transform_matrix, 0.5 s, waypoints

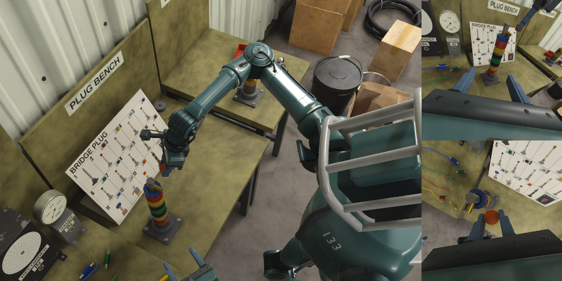R 510 -250 341, 32 5 -94, 18 -98 1, 30. L 463 7 277, 48 -82 -31, -86 -50 0, 68. Base. Camera 374 340 1299, 0 -58 -81, -100 2 -1
right matrix: 0.930 0.175 0.324 0.510 0.169 -0.985 0.048 -0.250 0.327 0.010 -0.945 0.341; gripper: 0.030
left matrix: 0.155 -0.864 0.479 0.463 -0.272 -0.503 -0.820 0.007 0.950 -0.003 -0.313 0.277; gripper: 0.068
base: 0.000 0.000 0.000

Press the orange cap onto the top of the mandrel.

right matrix: 0.900 0.303 0.313 0.520 0.288 -0.953 0.094 -0.219 0.327 0.006 -0.945 0.373; gripper: 0.024
left matrix: 0.156 -0.864 0.478 0.463 -0.272 -0.503 -0.820 0.007 0.950 -0.002 -0.314 0.277
